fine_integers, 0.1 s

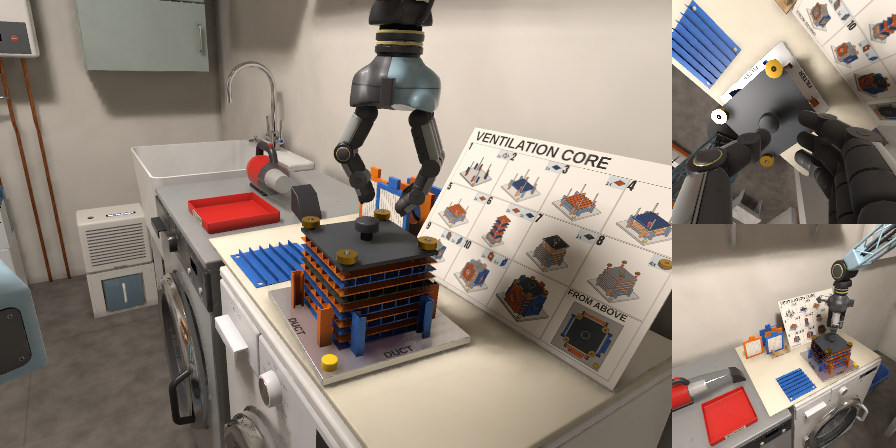R 588 -192 228, -1 0 -100, 40 -92 -1, 34, tips 0 -30 175, 30 27 178, 0 28 178, -30 27 178. Base. Camera 92 -519 402, 71 60 -36, 65 -76 3
58811,-19196,22822,-30701,-6456,80,3415,0,-2962,17538,3034,2690,17771,0,2783,17822,-3034,2708,17806,0,0,0

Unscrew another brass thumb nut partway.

59188,-20164,22819,-31380,-260,-2,3428,0,-2927,17531,3034,2677,17754,0,2825,17804,-3034,2718,17803,13,-1,2
